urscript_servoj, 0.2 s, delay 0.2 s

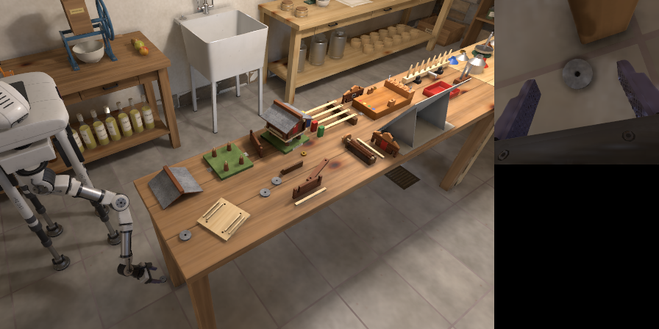R joints -75 56 138 77 161 67 -138, 564 299 85, 6 60 -80, 99 -10 0, 80. Torso joints 280. Base. Camera 1635 234 1873, -61 39 -69, 54 84 0
servoj([-1.3049, 0.9791, 2.4002, 1.3370, 2.8172, 1.1677, -2.4133])
rq_move(71)
set_torso([0.280])
set_base([0.000, 0.000, 0.0000])

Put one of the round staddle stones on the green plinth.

servoj([-1.3011, 0.9677, 2.4019, 1.3015, 2.8202, 1.1416, -2.4097])
rq_move(117)
